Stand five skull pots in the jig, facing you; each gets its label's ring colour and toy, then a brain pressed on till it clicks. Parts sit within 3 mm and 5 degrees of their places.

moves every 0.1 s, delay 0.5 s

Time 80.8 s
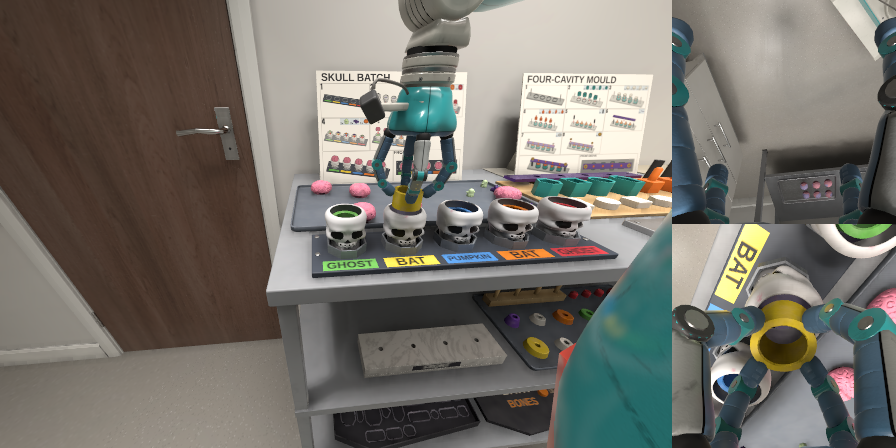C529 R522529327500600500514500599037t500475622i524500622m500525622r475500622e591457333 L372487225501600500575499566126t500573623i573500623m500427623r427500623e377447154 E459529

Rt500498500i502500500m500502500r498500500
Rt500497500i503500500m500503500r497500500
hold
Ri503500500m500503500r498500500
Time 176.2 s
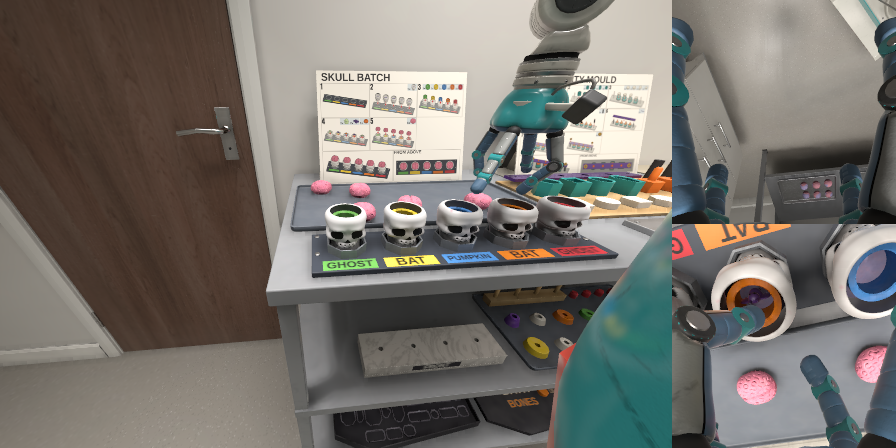C529 R561529336500600500436500577038t500475623i594500611m500526623r408500612e607429302 L372487225501600500575499566126t500573623i573500623m500427623r427500623e377447155 E459529

R500505500
R500503499
R499501499
R498500498
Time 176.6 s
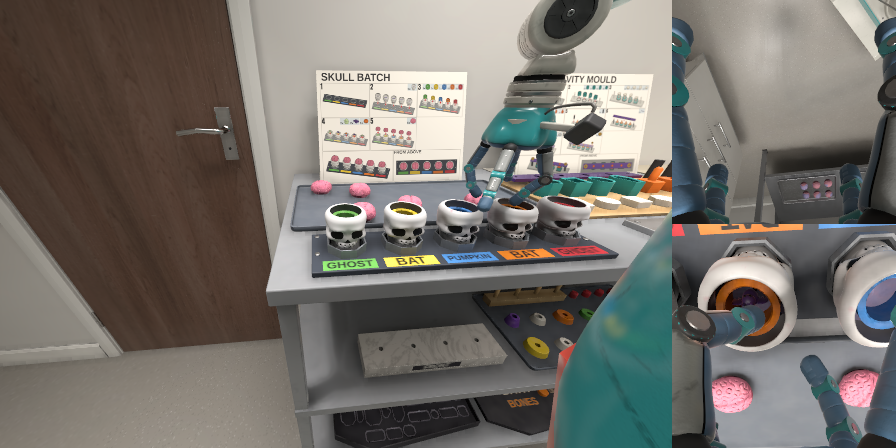C529 R561534336500600500426500568038t500475623i594500611m500526623r408500612e608434306 L372487225501600500575499566126t500573623i573500623m500427623r427500623e377447155 E459529

R498499498
R498499499
R498499499
hold
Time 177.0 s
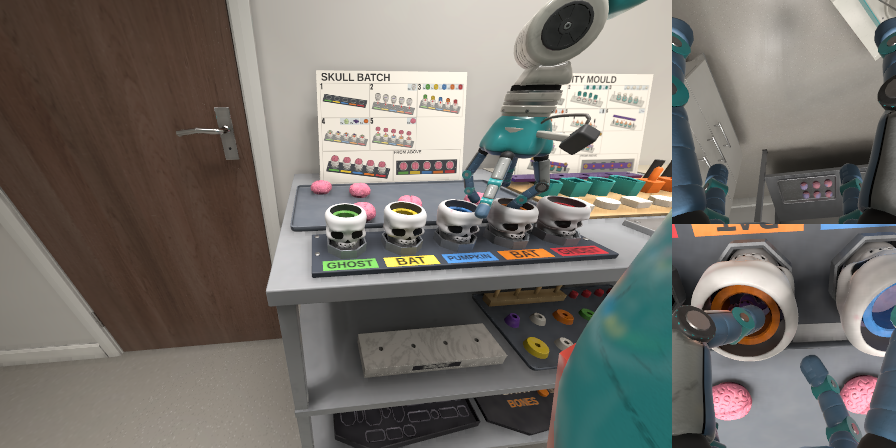C529 R561536336500600500426500568038t500475623i594500611m500526623r408500612e608435307 L372487225501600500575499566126t500573623i573500623m500427623r427500623e377447155 E459529

hold
hold
R503499500
R505498501
